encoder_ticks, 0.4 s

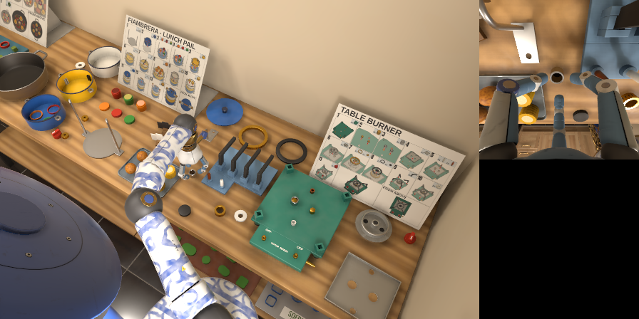R joints -69 73 -69 64 65 80 133, 512 387 905, -1 1 -100, -53 -85 0, 41, tips 0 -29 146, 25 14 146, -25 14 146. Torso joints 551. Base. Camera -85 -157 2079, 50 29 -81, 50 -86 1
1258,2875,1264,2779,2792,2961,3557,41,0,-29,146,25,14,146,-25,14,146,551,0,0,2048

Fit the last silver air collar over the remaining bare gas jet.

1273,2898,1280,2759,2799,2941,3562,41,0,-29,146,25,14,146,-25,14,146,551,0,0,2048
